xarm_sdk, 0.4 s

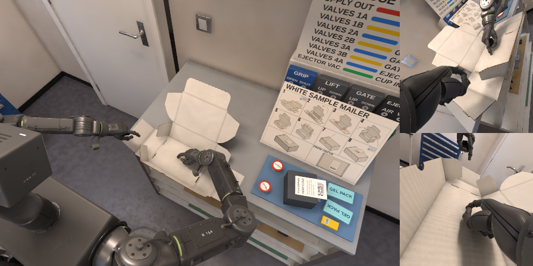R 486 -53 819, -18 21 -96, 36 92 13, 0, tips 27 65 79, 24 92 102, 4 33 53, -8 32 49, -19 31 46. L 431 211 917, 13 -8 -99, -79 59 -15, 0, tips 28 -66 80, 24 -92 102, 4 -34 53, -9 -32 49, -19 -32 46. Base. Camera 104 -388 1838, 46 30 -84, 49 -87 -5
right.set_servo_cartesian([485.6, -53.1, 818.9, 172.0, -14.3, 160.8])
right.set_gripper_position(0)
right.move_thumb(27.3, 65.0, 79.4)
right.move_index(24.4, 91.9, 101.7)
right.move_middle(4.3, 33.5, 53.5)
right.move_ring(-8.3, 32.0, 49.0)
right.move_little(-18.5, 31.1, 45.5)
left.set_servo_cartesian([430.9, 211.2, 917.2, -171.1, 0.7, -126.7])
left.set_gripper_position(0)
left.move_thumb(27.5, -65.8, 79.5)
left.move_index(23.7, -92.0, 101.7)
left.move_middle(4.4, -34.2, 53.3)
left.move_ring(-8.6, -31.7, 49.3)
left.move_little(-18.8, -31.8, 45.9)
base.move(0.0, 0.0, 0.0)

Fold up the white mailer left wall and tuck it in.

right.set_servo_cartesian([483.2, -56.3, 808.7, 174.7, -14.1, 160.4])
right.move_thumb(27.2, 65.2, 79.3)
right.move_index(19.0, 65.3, 105.1)
right.move_middle(4.2, 33.4, 53.4)
right.move_ring(-8.3, 32.1, 49.0)
right.move_little(-18.3, 31.1, 45.7)
left.set_servo_cartesian([375.1, 215.4, 889.4, -164.9, 1.4, -108.4])
left.set_gripper_position(5)
left.move_thumb(27.8, -65.5, 79.1)
left.move_index(24.3, -92.9, 101.5)
left.move_middle(4.4, -34.2, 53.2)
left.move_ring(-8.5, -31.1, 49.0)
left.move_little(-18.7, -31.8, 45.9)
base.move(0.2, -0.2, 0.0)
